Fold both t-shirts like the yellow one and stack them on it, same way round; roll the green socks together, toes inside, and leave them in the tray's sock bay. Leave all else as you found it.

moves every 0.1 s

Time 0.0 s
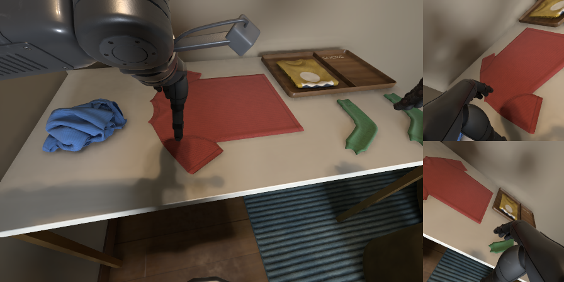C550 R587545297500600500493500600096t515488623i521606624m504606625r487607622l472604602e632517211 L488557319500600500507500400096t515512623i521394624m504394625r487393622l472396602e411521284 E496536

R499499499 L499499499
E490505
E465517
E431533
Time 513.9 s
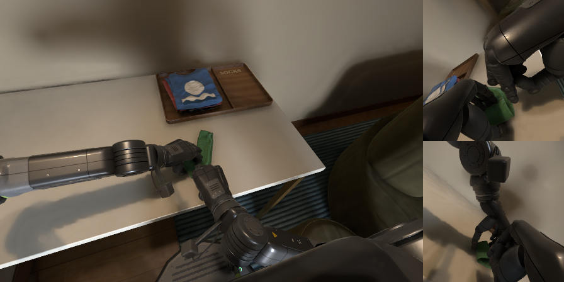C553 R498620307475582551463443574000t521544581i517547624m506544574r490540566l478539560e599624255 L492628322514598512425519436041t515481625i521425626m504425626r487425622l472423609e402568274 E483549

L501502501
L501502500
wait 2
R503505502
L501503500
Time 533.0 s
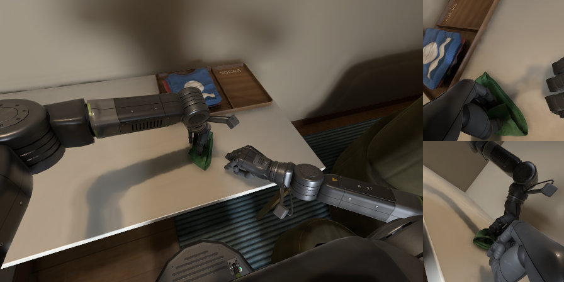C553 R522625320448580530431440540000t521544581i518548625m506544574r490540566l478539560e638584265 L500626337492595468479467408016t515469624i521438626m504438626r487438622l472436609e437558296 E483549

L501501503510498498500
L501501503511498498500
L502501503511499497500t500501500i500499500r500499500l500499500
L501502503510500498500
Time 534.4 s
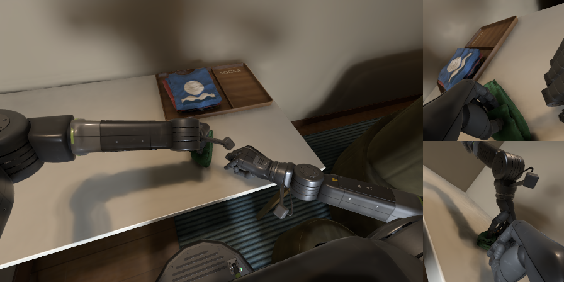C553 R522625320448580530431440540000t521544581i518548625m506544574r490540566l478539560e638584265 L500626340500600502479502402018t515470624i521437625m504436626r487435622l472434609e429560293 E483549

L501501500505500499500i500499500
L500500499510499498500t500501500m500499500r500499500l500499500
L500499498513499498500i500499500
L500499498513499498500t500502500i500499500
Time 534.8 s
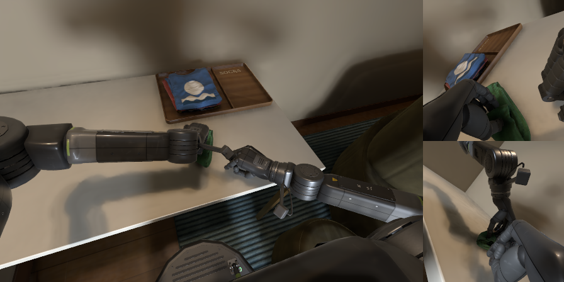C553 R522625320448580530431440540000t521544581i518548625m506544574r490540566l478539560e638584266 L500625339502599515481516403020t515471624i521436625m504435626r487435622l472433609e426563292 E483549

L501499498513499497500
L501499498513499497500t500499500i500501500m500501500r500503500l500503500e470509483
L501498496512498498500t500493499i500504499m500502499r500507500l500507500
L501497494510497499500t501488497i500506498m500504498
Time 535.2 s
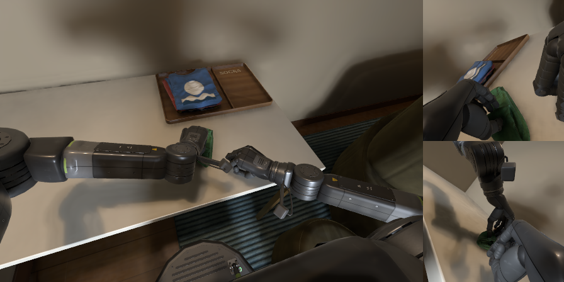C553 R522625320448580530431440540000t521544581i518548625m506544574r490540566l478539560e638584266 L500624338505595532483533407016t515468624i521438625m504437625r487439622l472437609e424567290 E483549

R505500500501500502500 L501498494502497500500t501486496i500507498m500504498
L501500497493498501500m500503499r500502500
R505500501 L501500499488500502500l500501500
L501501500487500502500i500502500m500502500r500501500l500501500
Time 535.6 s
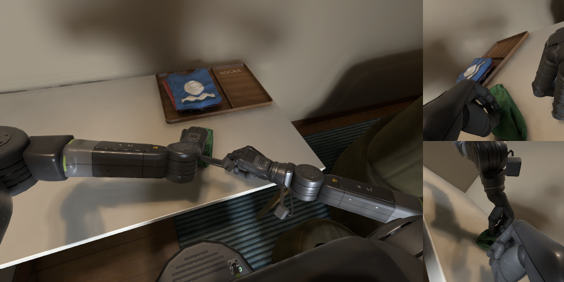C553 R522625320447579530431439540000t521544581i518548625m506544574r490540566l478539560e638584265 L500623336504597524485524404001t516457621i521443624m504440624r487442622l472440609e424567290 E483549

L500502501487500502500t500499500r500501500l500502500
L501503502486500503500t500501500i500501500e481483494
L501503503486500503500t500503501i500499500m500499500r500499500l500499500
L502502504485500503500t499508502i500496501m500497501r500496500l500495500
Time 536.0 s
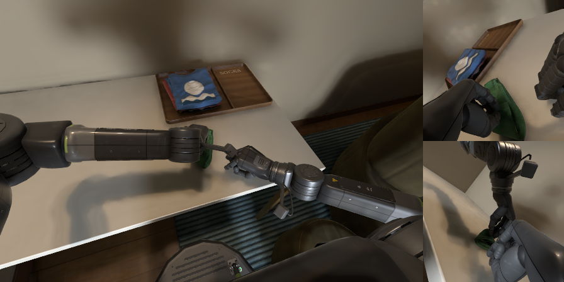C553 R522625320447579530431439540000t521544581i518548625m506544574r490540566l478539560e638584265 L500624336500600505485505401002t516459621i521443624m504441624r487442622l472441609e427561292 E483549

L501503504485500502500t499511503i500494501m500496501r500494500l500493500
L501503504486500502500i500494501m500496501r500495500
L501503503486500502500t500506502
L502503503486500502500t500503501r500498500l500498500
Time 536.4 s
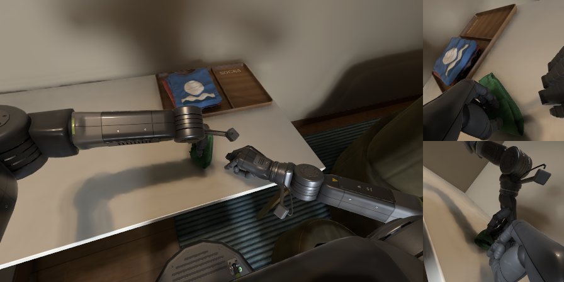C553 R522625320447579530431439540000t521544581i518548625m506544574r490540566l478539560e638584265 L500624336498599485485485402018t515470624i521436625m504437625r487436622l472434609e430559294 E483549

L501503504485500503500m500499500
L502504504486500503500e488494496
L501503503491500502500
hold
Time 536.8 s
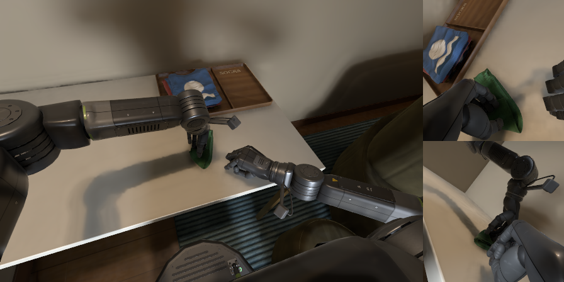C553 R522625320447579530431439540000t521544581i518548625m506544574r490540566l478539560e637584265 L500625336495595470485469406019t515471625i521436625m504436625r487435622l472433609e435557295 E483549

hold
hold
hold
hold
L502502501
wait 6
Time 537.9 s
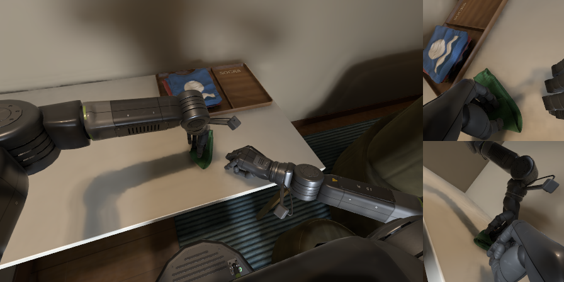C553 R522625320447579530431439540000t521544581i518548625m506544574r490540566l478539560e637584265 L500625335495595470485469406019t515471625i521436625m504436625r487435622l472433609e435557296 E483549

L501501500t500502499i500497500m500498500r500498500l500498500
L501501499m500497500r500497500
L501501499t500504500i500496500m500496500r500496500l500496500
L501502499501500500500
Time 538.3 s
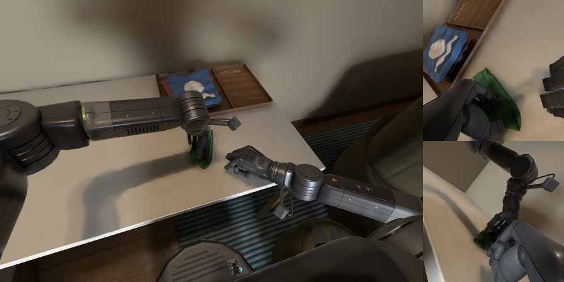C553 R522625320447579530431439540000t521544581i518548625m506544574r490540566l478539560e637584265 L500625335495595470485470406026t515473624i521433625m504433625r487432622l472430609e435557295 E483549

L501502499t500505500i500496500m500496500r500496500l500496500
L500502499t500503500
L500502499t500505500i500496500m500496500r500496500l500496500
L501502499t500503500
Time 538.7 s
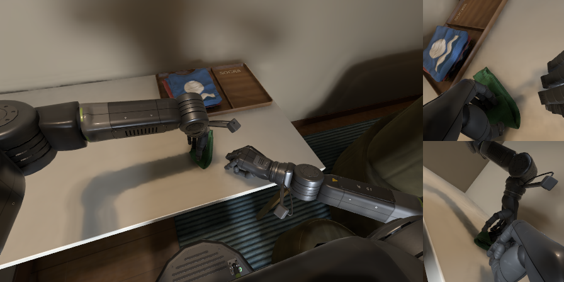C553 R522625320447579530431439540000t521544581i518548625m506544574r490540566l478539560e637584265 L500625334495596471485470406034t514478624i521429625m504428625r487428622l472426609e434557295 E483549

L501502499500500500500t501504500i500496500m500496500r500496500l500496500
L501502499
L500502498502500499500t500504500i500496500m501495500r500496500l500496500
L501502498503500499500m501496501
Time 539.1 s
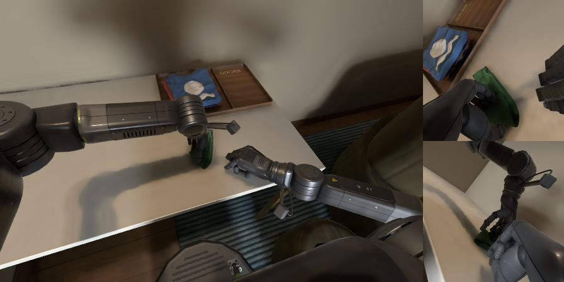C553 R522625320447579530431439540000t521544581i518548625m506544574r490540566l478539560e637584265 L500625332496596473485472405043t515482624i521424625m504424625r487424622l472422609e433558295 E483549

L501502498503500500500t500504500i500496500m501494501r500496500l500496500
L501502498504500500500
L500503498507500499500t500504500i500496500m500494500r500496500l500496500
L500504497510500499500r500498500l500498500
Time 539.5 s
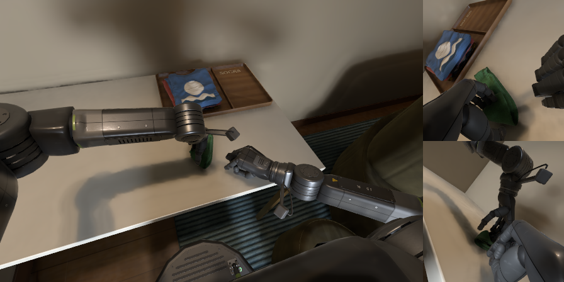C553 R522625320447579530431439540000t521544581i518548625m506544574r490540566l478539560e637584265 L499625332497598480485480403052t515486624i521420625m505418625r487419622l472417609e431558294 E483549

L500505497512500499500t500503500m499496500r500498500l500498500
L500505497512500498500i500499500
L501505498512500498500
L501505498511500498500m500501500e468504485
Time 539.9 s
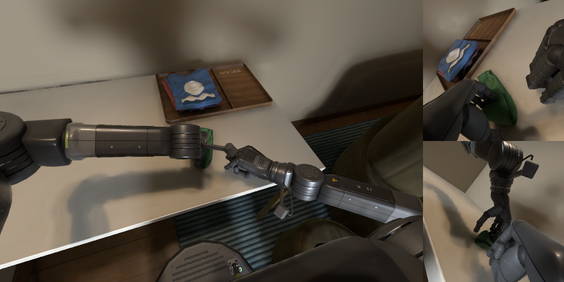C553 R522625320447579530431439540000t521544581i518548625m506544574r490540566l478539560e638584265 L500626331499600497485497401056t515488624i521419625m504415625r487418622l472416609e427561293 E483549

L501505499511500498500m500502500e470504485
L500505500510500498500m500503500
L501506500509500499500
L501506500509500499500
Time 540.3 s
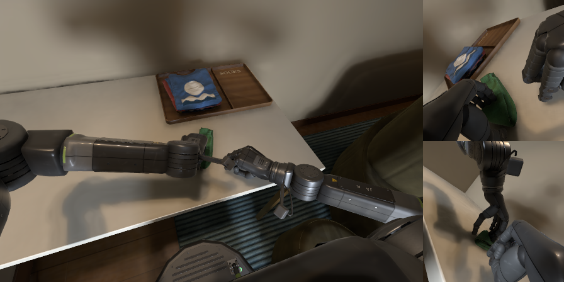C553 R522625320447579530431439540000t521544581i518548625m506544574r490540566l478539560e638584265 L499628331502599511485511402054t515488624i521419625m504418625r487418622l472416609e425564291 E483549

L501505500508500499500
L500505500507500499500
hold
hold
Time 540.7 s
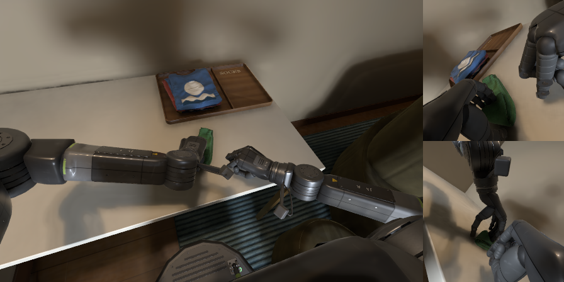C553 R522625320447579530431439540000t521544581i518548625m506544574r490540566l478539560e638584265 L499629330503598519485519403054t515488624i521419625m504418625r487418622l472416609e424567290 E483549

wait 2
L501502502501500500500t500499500i500501500m500502499r500501500l501501500
L501502502503500500500t500497500i500502500m500503499r500502500l501502500
L501503502504500500500t500496500m500501500r500506500l500506500
L502503502503500500500t500498500i500502500m500501500r500502500l500502500
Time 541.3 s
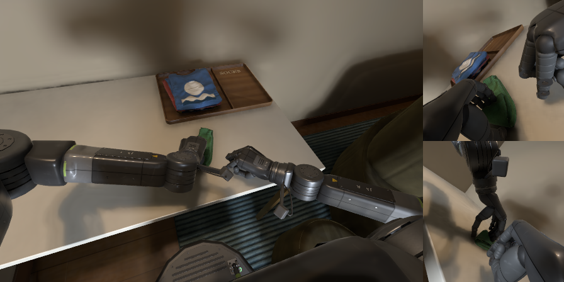C553 R522625320447579530431439540000t521544581i518548625m506544574r490540566l478539560e637584265 L499629331503598521485522404051t515486624i521420625m504420625r487420622l473418609e424568290 E483549

L502503503503500500500t500498500r500505500l500505500
Lt500493499i500503500m500502500
L501503503502500500500t500497500i500503500m500504500r500501500l500501500
L501502504502500499500t500496500m500501500r500502499l500502500
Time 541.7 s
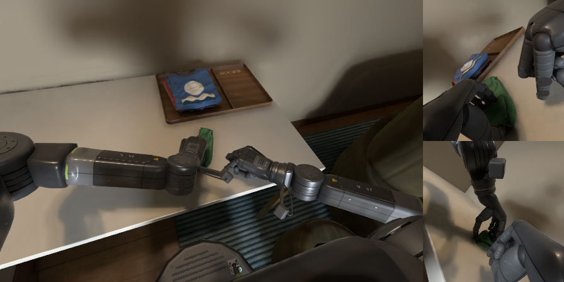C553 R522625320447579530431439540000t521544581i518548625m506544574r490540566l478539560e637584265 L500629332503597525485526404043t515481624i521423625m504422625r487425622l473423609e424569289 E483549

L501502504503500499500t501492499i500505500m500503500r500503499l500503500
L501502503t501486498i500507499m500503500
L501503503502500500500i500507499m500504500r500503500l500503500
L501502503503500500500t500491498i500507499m500505499r500504500l500504500
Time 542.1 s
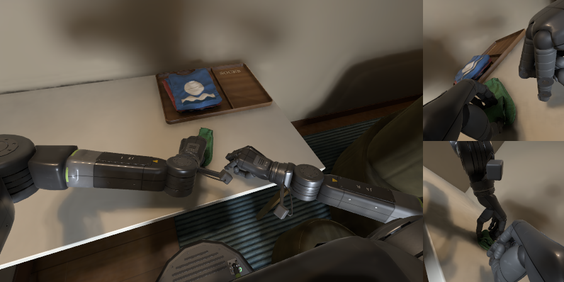C553 R522625320447579530431439540000t521544581i518548625m506544574r490540566l478539560e638584265 L500629333505596528485529405027t516470623i521430624m504426625r487428621l473426609e424571289 E483549

L501502503503500500500t500494499i500506500m500505500r500505500l500505500e477497489
L502502503503500500500t500495499m500504500r500504500
L502502503502500500500t500496500i499504500m500504500r500504500l500504500
L502502503502500500500t500496499i499504499m500504499r500504500l500504500
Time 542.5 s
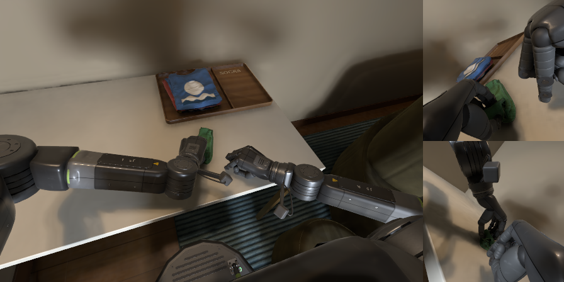C553 R522625320447579530431439540000t521544581i518548625m506544574r490540566l478539560e638584265 L500629333505595532485532407017t516465622i521435624m504430625r487432621l473431609e424571289 E483549

L501502503t500496499i500505499r500504500
L501502503501500500500t500496499m500503500r500503500l500503500
L501501503t500496499
L501501503i500504499m500503500r501502500l500502500
